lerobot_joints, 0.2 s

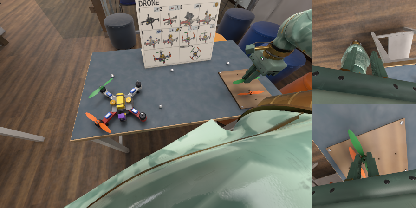R joints 125 121 -105 119 127 -127 -19, 247 -559 80, 1 -1 -100, 89 -46 1, 14. L joints 81 87 -64 124 134 -120 -54, 374 403 122, 0 0 -100, 75 -67 0, 33. Torso joints 278. Base. Head -29 60. Camera 149 -32 435, 44 -24 -87, -48 -88 0
{"right_j1.pos": 124.6, "right_j2.pos": 120.5, "right_j3.pos": -104.8, "right_j4.pos": 118.9, "right_j5.pos": 126.9, "right_j6.pos": -126.7, "right_j7.pos": -18.9, "right_grip.pos": 13, "left_j1.pos": 81.5, "left_j2.pos": 86.6, "left_j3.pos": -63.9, "left_j4.pos": 123.7, "left_j5.pos": 134.0, "left_j6.pos": -119.8, "left_j7.pos": -54.0, "left_grip.pos": 30, "t1.pos": 277.6, "forward.pos": 0.0, "left.pos": 0.0, "turn_left.pos": 0.0, "pan.pos": -28.5, "tilt.pos": 60.2}

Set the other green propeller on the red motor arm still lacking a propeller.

{"right_j1.pos": 122.4, "right_j2.pos": 115.4, "right_j3.pos": -103.7, "right_j4.pos": 125.5, "right_j5.pos": 130.5, "right_j6.pos": -125.9, "right_j7.pos": -12.6, "right_grip.pos": 6, "left_j1.pos": 81.7, "left_j2.pos": 86.6, "left_j3.pos": -63.8, "left_j4.pos": 123.7, "left_j5.pos": 134.3, "left_j6.pos": -120.0, "left_j7.pos": -53.8, "left_grip.pos": 30, "t1.pos": 276.6, "forward.pos": 0.0, "left.pos": -0.1, "turn_left.pos": 0.0, "pan.pos": -28.4, "tilt.pos": 60.1}
